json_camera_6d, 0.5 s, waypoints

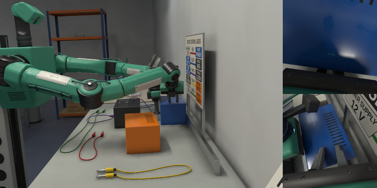R 164 29 1365, 16 62 77, 98 -2 -19, 28. L 85 97 1448, 9 98 17, -1 18 -98, 13. Base. Camera 1210, -4 -98 -18
{"right": {"position": [0.164, 0.029, 1.365], "rotation": [0.106, -0.786, 0.609, 0.982, -0.015, -0.191], "gripper": 0.028}, "left": {"position": [0.085, 0.097, 1.448], "rotation": [0.996, -0.087, -0.025, -0.009, 0.175, -0.984], "gripper": 0.013}, "base": [0.000, 0.000, 0.000]}

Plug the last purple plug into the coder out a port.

{"right": {"position": [0.163, 0.045, 1.368], "rotation": [0.111, -0.772, 0.625, 0.983, -0.006, -0.182], "gripper": 0.030}, "left": {"position": [0.085, 0.097, 1.449], "rotation": [0.995, -0.097, -0.026, -0.010, 0.171, -0.985], "gripper": 0.030}, "base": [0.001, 0.000, 0.000]}
